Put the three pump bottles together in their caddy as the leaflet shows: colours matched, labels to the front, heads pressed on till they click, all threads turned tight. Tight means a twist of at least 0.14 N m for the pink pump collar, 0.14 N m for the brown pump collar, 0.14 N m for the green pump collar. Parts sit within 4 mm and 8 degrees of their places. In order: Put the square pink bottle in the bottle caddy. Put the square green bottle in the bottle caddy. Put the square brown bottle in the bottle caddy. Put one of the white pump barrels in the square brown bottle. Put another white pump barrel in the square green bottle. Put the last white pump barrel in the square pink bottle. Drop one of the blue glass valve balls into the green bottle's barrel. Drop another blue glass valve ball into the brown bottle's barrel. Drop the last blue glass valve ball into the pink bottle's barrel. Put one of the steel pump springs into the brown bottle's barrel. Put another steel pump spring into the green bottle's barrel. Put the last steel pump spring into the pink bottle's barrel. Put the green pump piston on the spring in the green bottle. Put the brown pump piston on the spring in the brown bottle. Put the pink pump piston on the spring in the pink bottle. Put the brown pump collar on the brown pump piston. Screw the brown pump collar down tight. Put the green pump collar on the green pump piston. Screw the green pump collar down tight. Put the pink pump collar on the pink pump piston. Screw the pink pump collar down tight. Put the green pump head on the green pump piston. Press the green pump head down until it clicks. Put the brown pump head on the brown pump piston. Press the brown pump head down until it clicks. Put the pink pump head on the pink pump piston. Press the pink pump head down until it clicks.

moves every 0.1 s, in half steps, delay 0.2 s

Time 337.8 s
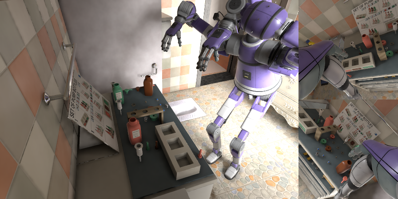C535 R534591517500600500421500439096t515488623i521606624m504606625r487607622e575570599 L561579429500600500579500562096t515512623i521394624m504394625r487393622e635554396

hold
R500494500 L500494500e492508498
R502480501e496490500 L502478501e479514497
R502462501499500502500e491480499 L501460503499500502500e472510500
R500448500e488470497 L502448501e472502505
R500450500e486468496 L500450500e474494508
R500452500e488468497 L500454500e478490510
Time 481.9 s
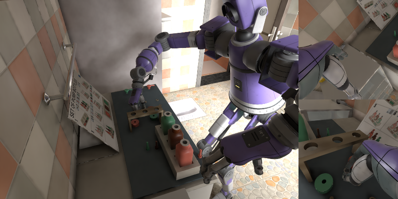C535 R486655442534591478445500417003t515535624i516561625m507544566r490541558e520587532 L545592311500600500600500494096t515512623i521394624m504394625r487393622e635571323

R512418495501506498500
R521402468502514497500m500501499r500501499
R531404442504522498500
R539416421505528496500
R548432405506532494500
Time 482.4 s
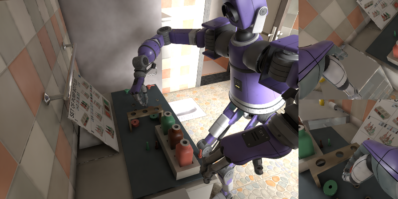C535 R490637442533591476439501421003t515535624i516561625m507545563r490542556e523580537 L545592311500600500600500494096t515512623i521394624m504394625r487393622e635571323

R549450399506536494500e454472432
R552458394503538495500e451474414
R553466392504540493500e451480393
R554468390504540493500e456482373
R553472392502540492500e467478361
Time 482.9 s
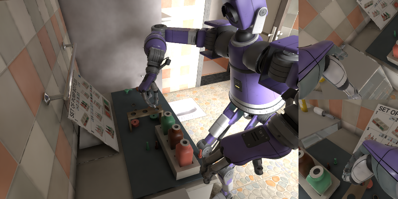C535 R503621415529591471418508444003t515535624i516561625m507545563r490543556e513572523 L545592311500600500600500494096t515512623i521394624m504394625r487393622e635571323

R557472390502540492500
R555474393501540494500
R556474391501540494500e511478347
R557476390501540494500e528478345
R553496401500534493500e537492364
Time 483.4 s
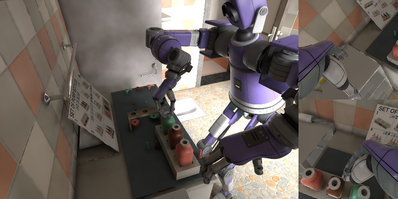C535 R516615389524591465405515474003t515535624i516561625m507545563r490543556e506567485 L545592311500600500600500494096t515512623i521394624m504394625r487393622e635571323

R544524417500530493500e539510389
R529544445500520496500e530520429
R513544473498510499500
R504532493
Rt503510497i501489496
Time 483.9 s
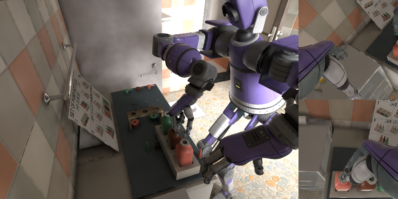C535 R528618365518590459402521503003t515535624i516561625m507545563r490543556e514567453 L545592311500600500600500494096t515512623i521394624m504394625r487393622e635571323

R500502500
hold
R500500500
R500502500501500503500
R503504499502500504500
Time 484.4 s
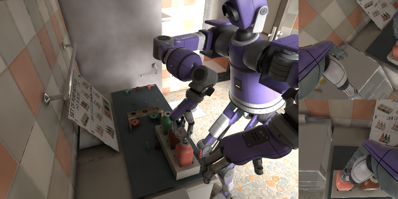C535 R529621364517589459402521504003t517535624i516561625m507545563r490543556e515569452 L545592311500600500600500494096t515512623i521394624m504394625r487393622e636571323

R503506499502500504500
R500508500
R497506501501500503500t500511497
R497504501500500507500
R503502499501500514500
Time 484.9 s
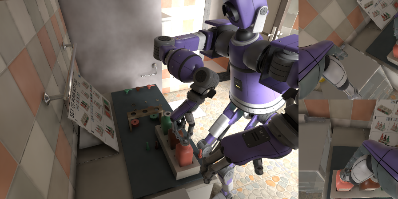C535 R529622364515590460402518504003t517535624i516561625m507545563r490543556e515569451 L545592311500600500600500494096t515512623i521394624m504394625r487393622e636571323

R508504498501500522500
R510508499501500526500e513512478
R509510501501500526500e509528480
R506508501501500519500e509526484
Re504514493
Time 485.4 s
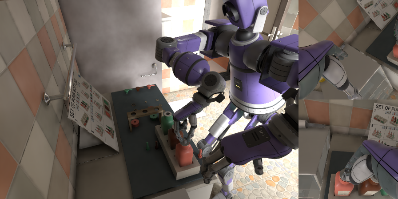C535 R529623364502592460400503504004t516534624i516561625m507545563r490543556e518570447 L545592311500600500600500494096t515512623i521394624m504394625r487393622e636571323

R500502500501500498500 L500502500
R500504500501500498500
R498500499
hold
hold
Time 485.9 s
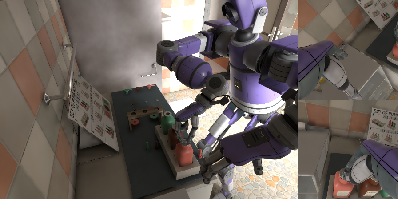C535 R530624364495592461400496504003t516535624i516561625m507545563r490543556e518573446 L545592311500600500600500494096t515512623i521394624m504394625r487393622e636571323

hold
hold
hold
hold
hold
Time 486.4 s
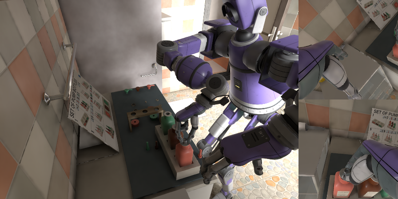C535 R530624364495592461400496504003t516534624i516561625m507545563r490543556e518573446 L545592311500600500600500494096t515512623i521394624m504394625r487393622e636571323

hold
hold
hold
hold
hold
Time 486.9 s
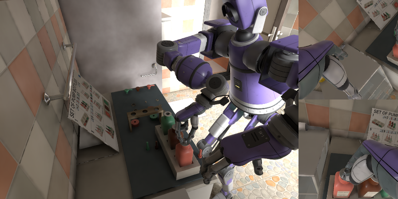C535 R530624364495592461400496504003t516534624i516561625m507545563r490543556e518573446 L545592311500600500600500494096t515512623i521394624m504394625r487393622e636571323

hold
Rt500511497
Rt500510497i502490497
Rt500504499i501496499
Rt501500500i500501500
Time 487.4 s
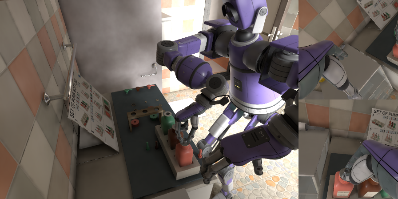C535 R530624364495592461400496504004t516534624i516561625m507545563r490543556e518573446 L545592311500600500600500494096t515512623i521394624m504394625r487393622e636571323

Rt500499500e500514500
Rt500498500i499501500
Rt500497500i500501500e500516500
Rt500496500i500504500
R496484502500496500500t500495500m500500502r500499502
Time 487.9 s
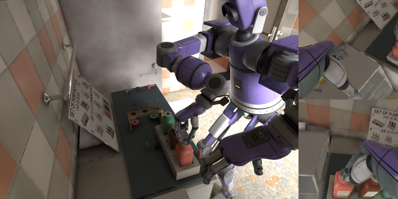C535 R529624364495592461400496504007t516532625i515563625m507545563r490543556e518575446 L545593311500600500600500494096t515512623i521394624m504394625r487393622e636571323

R489460507503488499500i500502500m500501504r500499505
R458466524513468501500m500498507r500499505
R421494544525442501500t499499500m500498507r500499506
R396518560530424504500m499500504r500499505e449480628
R390530566533416507500m499500502r500499504e462486621
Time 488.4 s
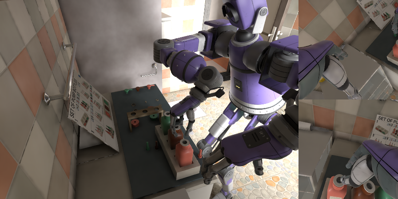C535 R524619368500594467401496487013t516527625i515566625m507544569r490541561e515572451 L545592311500600500600500494096t515512623i521394624m504394625r487393622e635571323

R396548564530416513500m500500502e476498602
R406566559526424515500m500500502r500500501
R427580546518442513500i499500500m500500502
R452590530510462510500
R478578515505480507500
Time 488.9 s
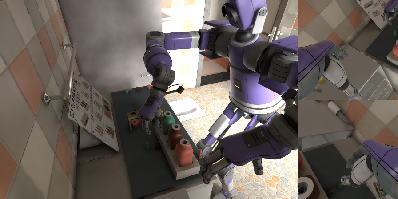C535 R497631385504600497434500425013t515527625i516566625m506544573r490540566e506571479 L545592311500600500600500494096t515512623i521394624m504394625r487393622e635572323

R492558507
R497530501e501512494
R500514500
hold
hold
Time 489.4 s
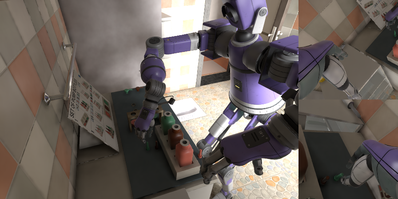C535 R493646388500600500445500417013t515527625i515567625m506543574r490540566e506579482 L545592311500600500600500494096t515512623i521394624m504394625r487393622e635572323

R500518500t500502500i500499500
R502538501t500504499i500496499
R502544501t500509498i501492498m500500498r500500498
R500536500t500502500i500498500m500500501r500500501
R500526500t500503499i500497499m500500499r500500499
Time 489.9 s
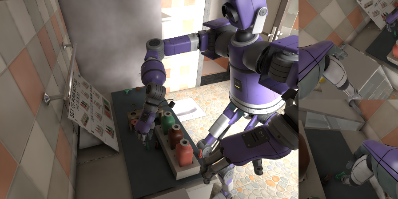C535 R493651388500600500445500417011t515529624i515566625m506543574r490540566e506582481 L545593311500600500600500494096t515512623i521394624m504394625r487393622e635571323

R500518500t500496501i500503501m500500501r500500501
hold
Rm500500501
hold
hold
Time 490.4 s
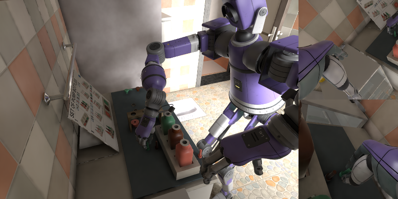C535 R493657388500600500445500417009t515529624i516564625m506543574r490540566e507586480 L545592311500600500600500494096t515512623i521394624m504394625r487393622e635571323

Rt500505500i500496500
hold
Rt500505500i500495500
Rt500505500i500495500
Rt500504500i500495500
Rt500504500i501495500
Rt500503499i500497499
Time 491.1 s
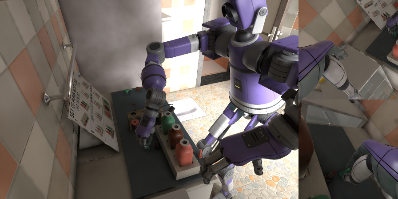C535 R493657388500600500445500417001t515535624i516559626m506543574r490540566e507586480 L545592311500600500600500494096t515512623i521394624m504394625r487393622e635571323

Rt500507497i501493497m500500498r500500498
Rt501510496i502490496m500500497r500500497
Rm500500497r500500497
R500494500t502510497m500500497r500500497
R500482500m500500497r500500497
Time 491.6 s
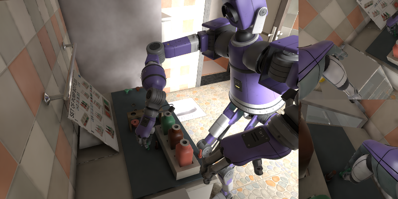C535 R493657388500600500445500417000t515537624i516556625m506543572r490540564e507586480 L545593311500600500600500494096t515512623i521394624m504394625r487393622e635571323

R500462500m500500497r500500497e496472502
R503442502501502498500e494460506
R510422506501506498500m500500497r500501497e495452509
R518406513504510498500e496444514
R527394521505516496500m500500497r500501498e499436513
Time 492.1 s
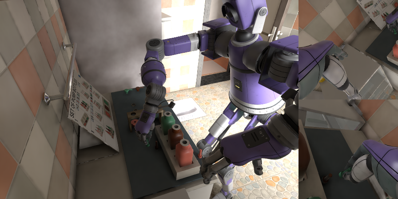C535 R493649388500600500444500417000t515537624i517556625m506544568r490540560e506581481 L545593311500600500600500494096t515512623i521394624m504394625r487393622e635572323

R541402529508524493500e501436510
R554408538510534490500m500501498r500501499e504438505
R565418547511540488500e507440504
R564436549511540488500
R562460545511538488500
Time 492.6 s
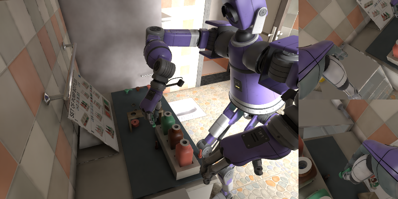C535 R502624395505600505430507429000t515537624i517556625m507544564r490542557e506565485 L545593311500600500600500494096t515512623i521394624m504394625r487393622e635572323

R547488534509530489500
R527514518504516493500
R508522507502506497500
R502514501
R500504500
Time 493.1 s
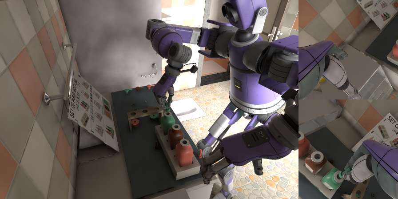C535 R516616405516598508414517452000t515537624i517556625m507545564r490542556e507558485 L545593311500600500600500494096t515512623i521394624m504394625r487393622e635571323

hold
hold
R500502500502500501500
R500506500502500504500
R498508499502500504500t503509497m500500499r500501499
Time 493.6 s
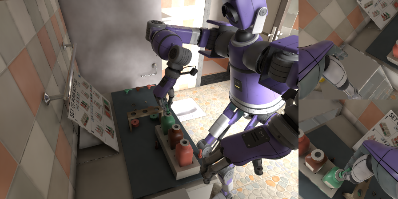C535 R516618405516598509414518453000t515537624i517556625m507545564r490542556e507559485 L545592311500600500600500494096t515512623i521394624m504394625r487393622e635571323

R498508499
R498506499499500502500
R498504499497500505500
R502502501494500510500
R509504505491500520500e500496504
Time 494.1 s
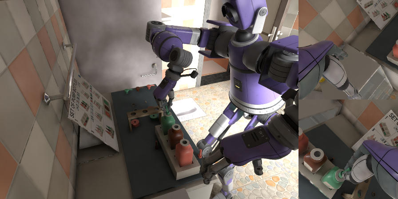C535 R515620405513599509413516453000t516537624i517556625m507545563r490543555e507560484 L545592311500600500600500494096t515512623i521394624m504394625r487393622e635571323

R510506506489500523500e501492503
R511508504488500521500
R510512503491500516500
R505514503
R502508501
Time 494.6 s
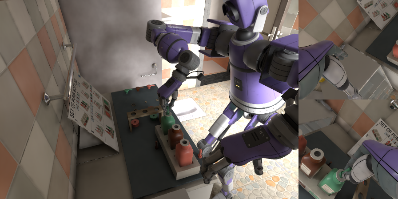C535 R517621405497600500412497453000t516537624i517556625m507545563r490543555e507559484 L545593311500600500600500494096t515512623i521394624m504394625r487393622e636571323

hold
R500502500
hold
hold
hold
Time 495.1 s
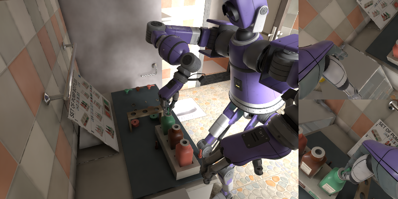C535 R517623406495600499412495453000t516537624i517556625m507545563r490543555e507560484 L545593311500600500600500494096t515512623i521394624m504394625r487393622e636571323

Rt501505498i500495498
Rt500501500i500499500
Rt500499500i500501500
Rt500499500i500502500
Rt500498500i500502500
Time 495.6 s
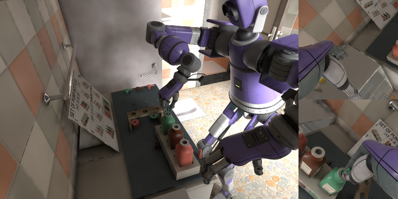C535 R517623406495600499412495453000t516536624i516557626m507545563r490543555e507560484 L545592311500600500600500494096t515512623i521394624m504394625r487393622e636571323

R500496500500498500500t500498500i500503500
R500474500500496500500t500495500i499505500m500500502r500498503
R497450498500492500500t500495500i499505500m500499507r500499505
R487440486501466498500m500500505r500499505
R476444474502438497500m500500503r500499506
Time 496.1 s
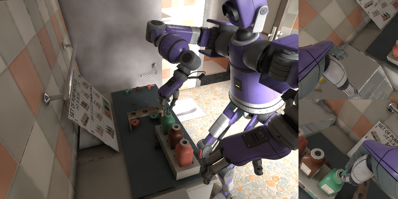C535 R517619405495600499413495451006t516532624i516562625m507545564r490542557e507559484 L545593311500600500600500494096t515512623i521394624m504394625r487393622e636571323

R469474466502420497500m500498504r500499505e500500551
R465506461500410496500m500498504r500499504
R468532463500414496500m500499504e494530518
R469542466499418497500e494532494
R471560467501424498500
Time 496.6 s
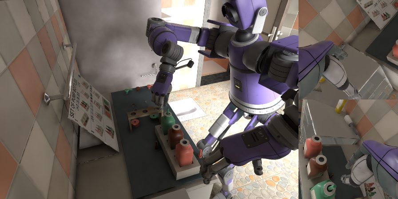C535 R512612399498600500451499413009t515530624i515565626m507542571r490541565e507558494 L545593311500600500600500494096t515512623i521394624m504394625r487393622e635572323

R471590467501426498500m499501501
R475612472501434498500
R485608482500456500500m500501501
R493590492499478502500
R499566497e504536489
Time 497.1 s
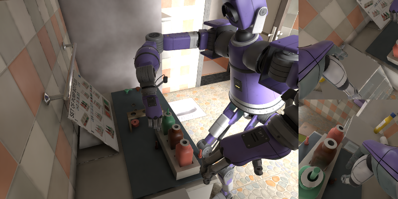C535 R504634389501600500522500402009t515529624i515565626m506543574r490540565e506574486 L545593311500600500600500494096t515512623i521394624m504394625r487393622e636571323

R500540500499498502500e501516494
R500518500
R500506500500500500500
hold
hold
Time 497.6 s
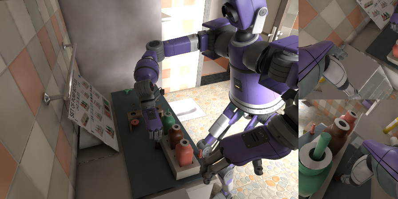C535 R503647389500600500528500404010t515529624i515565626m507543574r490540565e506584482 L545593311500600500600500494096t515512623i521394624m504394625r487393622e635572323

R500520500
R497538501
R498542499
R500536500
R500526500
R500518500
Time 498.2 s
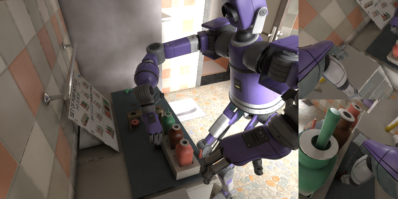C535 R503653389500600500528500404010t515529624i515565626m507543574r490540565e507588482 L545593311500600500600500494096t515512623i521394624m504394625r487393622e635571323

R500508500
hold
hold
hold
Rt499504500i500494500
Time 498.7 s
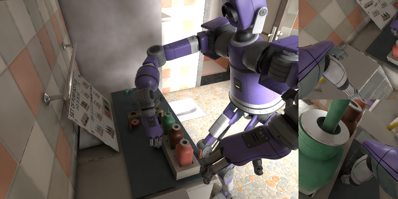C535 R503657389500600500528500404010t515529624i515565626m507543574r490540565e508590481 L545592311500600500600500494096t515512623i521394624m504394625r487393622e635571323

hold
Rt500504500i501494500
Rt500504500i501494500
Rt500504500i501494500
Rt500504500i500494499
Rt500502499
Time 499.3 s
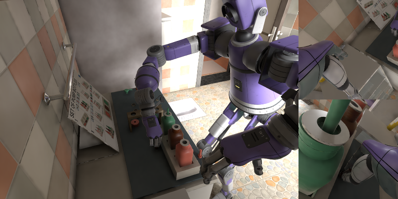C535 R503657389500600500528500404000t515535624i516557626m507543574r490540565e508590481 L545592311500600500600500494096t515512623i521394624m504394625r487393622e635571323

Rt501507498i501492497m500500498r500500499
Rt501510496i502490496m500500497r500500497
Rm500500497
R500494500t501511497i502490497m500500497r500500497
R500484500m500500497r500500497
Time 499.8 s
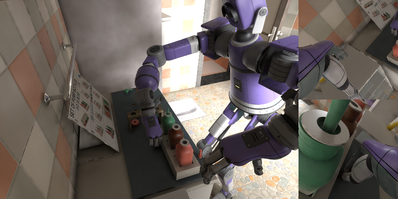C535 R503657389500600500528500404000t515536624i516555626m507543572r490541563e508590481 L545593311500600500600500494096t515512623i521394624m504394625r487393622e635571323

R500464500i501489496m500500497e495474504
R501444498m500500497r500500497e493464505
R504424498500502500500e492454507
R508408498503506499500i502489496m500500497r500501497e493444508
R514396496504510500500e496432502
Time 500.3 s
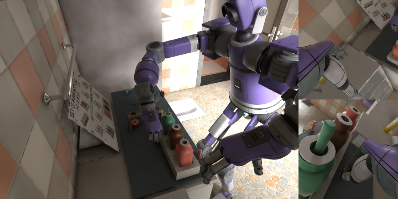C535 R503648389500600500528500404000t515536624i516555626m507544567r490541559e507585482 L545593311500600500600500494096t515512623i521394624m504394625r487393622e635571323

R526394492506516501500
R541398485511528502500m500501498r500501499
R560416480516542500500
R570436476519548499500
R569466477519546499500e522428446
